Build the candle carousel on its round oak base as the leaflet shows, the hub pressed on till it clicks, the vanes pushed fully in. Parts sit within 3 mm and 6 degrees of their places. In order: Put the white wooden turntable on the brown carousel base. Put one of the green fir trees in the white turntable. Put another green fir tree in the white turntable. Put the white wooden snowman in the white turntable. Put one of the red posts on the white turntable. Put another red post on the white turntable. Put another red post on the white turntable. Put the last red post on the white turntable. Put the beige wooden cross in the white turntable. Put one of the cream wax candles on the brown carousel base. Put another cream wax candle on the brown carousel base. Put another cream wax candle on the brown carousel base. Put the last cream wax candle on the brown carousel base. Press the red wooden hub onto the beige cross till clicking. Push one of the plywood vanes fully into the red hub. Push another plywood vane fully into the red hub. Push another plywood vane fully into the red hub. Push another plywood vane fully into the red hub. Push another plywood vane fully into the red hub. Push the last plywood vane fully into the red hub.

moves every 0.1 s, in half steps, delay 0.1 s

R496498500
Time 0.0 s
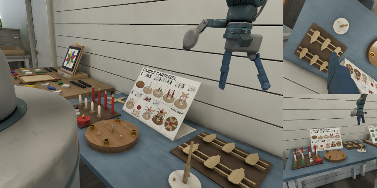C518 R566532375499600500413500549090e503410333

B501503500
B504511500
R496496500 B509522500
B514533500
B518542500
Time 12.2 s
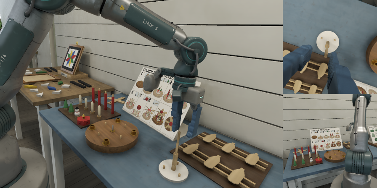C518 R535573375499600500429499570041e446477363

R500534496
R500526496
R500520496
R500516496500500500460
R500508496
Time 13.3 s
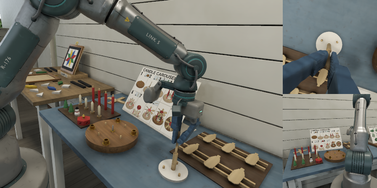C518 R536581374499600500429499570007e450479363

R492438504500504500500
R463430527500518498500
R428444553500534500500
R403458574498544500500
R395468580500548502500
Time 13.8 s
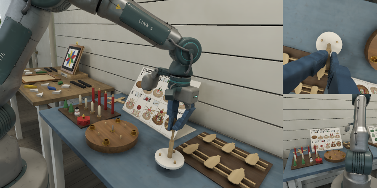C518 R529570379500600500438500578006e441474364

R393474582502550502500
R393474580502550502500
R393472582502550500500
R393474582502550500500
R393474582502550502500
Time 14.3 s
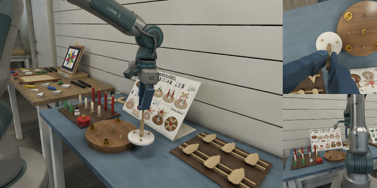C518 R504563400500600499476501597006e421466367

R395474582502550502500
R401476576502548502500
R411484567502542502500
R440506546502528502500
R467524525502514502500
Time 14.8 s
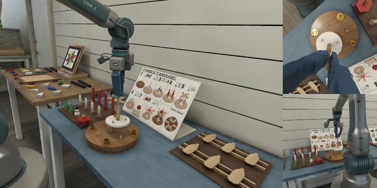C518 R479558419500600499517501598006e407464366

R488522508
R496508502
R498498500500500500500
hold
R498498498
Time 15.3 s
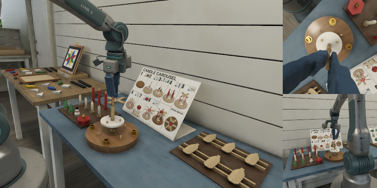C518 R475562422499600500524500597006e407464367

hold
hold
R500498498
hold
hold
hold
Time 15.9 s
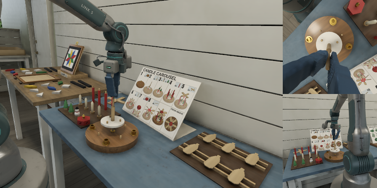C518 R475562422499600500524501597006e407464367

R498508498500502498500
R498518498500504498500
R498520498
R498514500
R498512500
R498516498
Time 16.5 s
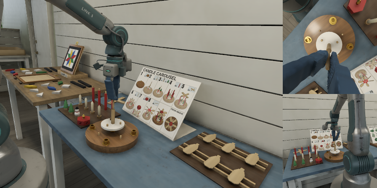C518 R476566422500600500525500597006e408464367

R498520498
R498522498
R498522500
R498522500
hold
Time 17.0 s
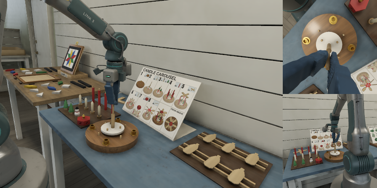C518 R476571422500600500525500597006e410464369

R498504498
hold
hold
R498502498500500500518
hold
hold
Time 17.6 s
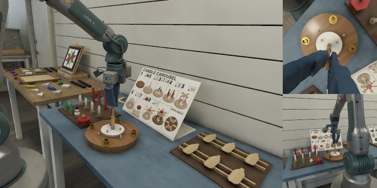C518 R476573422500600500525500597006e411464369

hold
hold
hold
R498482502
R500458506
R489436514500500498518
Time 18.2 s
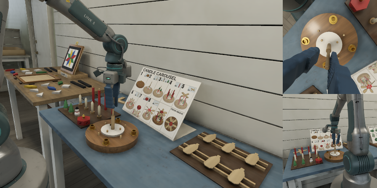C518 R476571422500600500525500597025e411464369

R473428523500500496500
R448452540502500494500
R424498561504500490500
R407534574504500488500
R399546578506500488500
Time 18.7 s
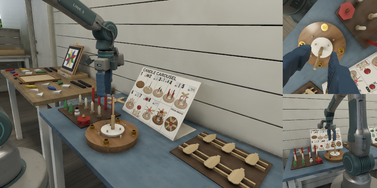C518 R465563432505600501526498597043e404463366

R401546576506500488500
R401546576506500488500
R401546578506500488500
R401546578506500488500
R401546578506500488500
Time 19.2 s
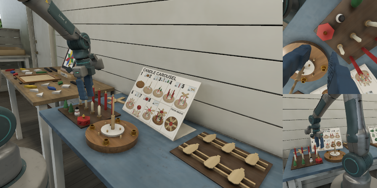C518 R441574452517598504525491596043e401464371

R401548578506500490500
R403546576508498490500
R409544571508498490500
R424534559506500492500
R444526544504500494500
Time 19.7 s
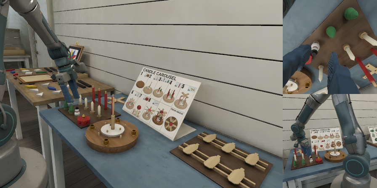C518 R418586471527596509524484596043e397467387

R469514525
R488506510
hold
R500498498
hold
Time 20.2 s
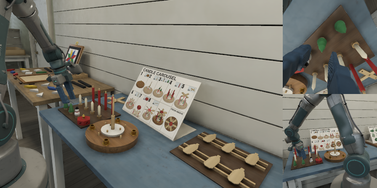C518 R412589476529595510523483596043e394470394

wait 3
R504496498
hold
hold
R500498496
hold
R500500496
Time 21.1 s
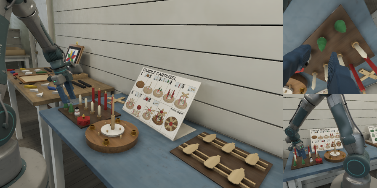C518 R412589476529595510523483596043e394470394

R500516496
R500534496
R500546496
R500546496
R498536494
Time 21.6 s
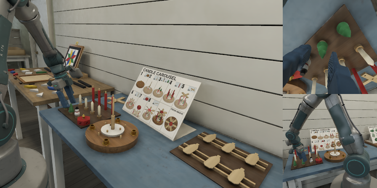C518 R412596475529595510523483596043e394471397

R498526492
R498518492
R500516492502500500460
R500510496502500500460
R500504496500500500460
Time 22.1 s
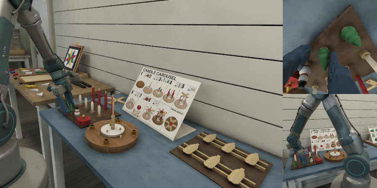C518 R412602474529595511523482596041e393473401

R500498498500500500460
hold
hold
R500494496
R500470496
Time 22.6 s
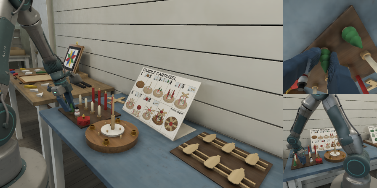C518 R412603474529595511523482596021e393473401

R502440496
R506404496500502500500
R514390489500506500500
R541406470500516500500
R574440449498528500500
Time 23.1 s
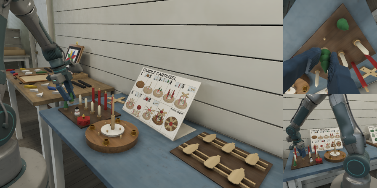C518 R414584473529595510525482595021e394468391

R597476434498536500500
R605500428498540498500
R607512424500540498500
R607516424500540498500
R607514424498540498500
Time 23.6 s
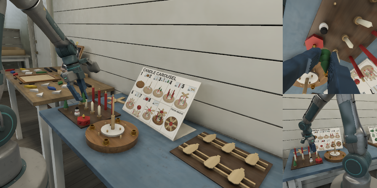C518 R437581457530595501554482583021e399465381

R607514424498542496500
R605516424498542498500
R603516424498540498500
R597514430498538498500
R586510437498534496500
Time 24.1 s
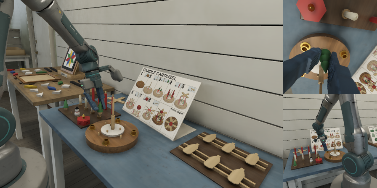C518 R463585438528595490579483559021e407466379

R566508453500526496500
R545504468500516498500
R523502483498508498500
hold
hold
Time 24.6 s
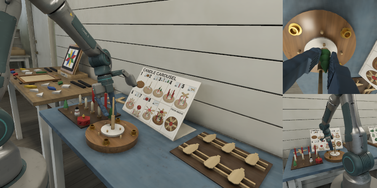C518 R475587429527595485587483546021e412467380

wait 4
R498498500
hold
hold
hold
R496510500502500498500
R496522500
R496524500502500498500
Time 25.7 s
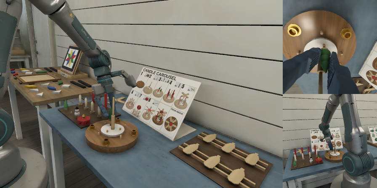C518 R475588430528595485587481545021e413467381

R498516500
R498512498
R498512498
R500514498
R500514500
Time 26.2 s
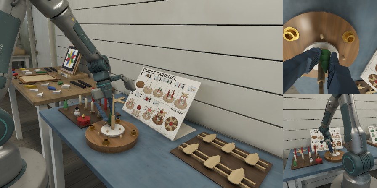C518 R475593430529595485587481545021e414468383

R498510498
R498502498
hold
hold
R498500498500500500516
hold
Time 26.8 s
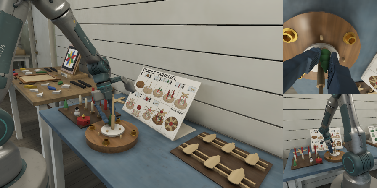C518 R475595430529595485587481545021e415468384

hold
hold
hold
hold
R500484500
R504460502
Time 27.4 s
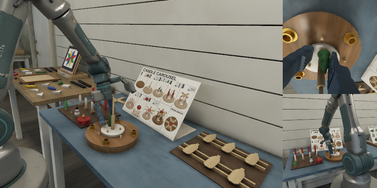C518 R475595430529595485587481546037e415469384

R496432508500494500505
R479414517500484500500
R449428536500466500500
R418464557500446500500
R397496574500430500500
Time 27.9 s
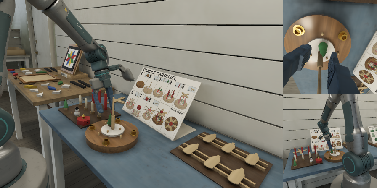C518 R471580434530595489581481555042e408465376

R387506578500424502500
R387506578500422502500
R385508578500422502500
R385508580500424502500
R383506580500424504500
